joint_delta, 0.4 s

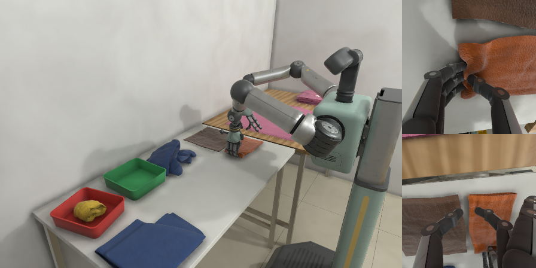R joints 116 30 -125 81 -73 26 -41, 611 -254 82, -2 0 -100, -100 3 2, 21, tips 0 -20 145, 23 101 131, 0 19 147, -23 101 131. L joints 114 4 -127 88 -48 26 -97, 547 -23 21, -1 -12 -99, -7 -99 12, 1, tips 0 5 142, 23 -14 147, 0 -13 149, -23 -15 146. Torso joints 618. Base. Camera -90 1233 764, 52 -75 -41, -82 -57 0

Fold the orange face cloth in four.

R501500500501500500501501t500499500i500503498m500500500r500503497 L521544495541497498487499t500482490i500500500m500520492r500500500 B500500500
